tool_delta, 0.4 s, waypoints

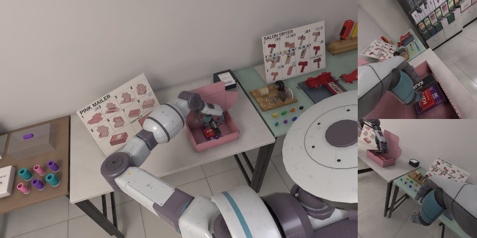R 733 966 712, -19 98 -2, -53 -8 84, 41, tips 21 27 154, 30 89 155, 5 89 154. L 68 1051 826, -3 100 5, -95 -1 -32, 28, tips 22 -34 153, 30 -82 154, 6 -83 155. Base. Camera 2029, -8 77 64, 99 11 0

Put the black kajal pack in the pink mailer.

R501500500500500500500t500500500 L499495500500499500486t501492498i500506498m500502499 B500500500
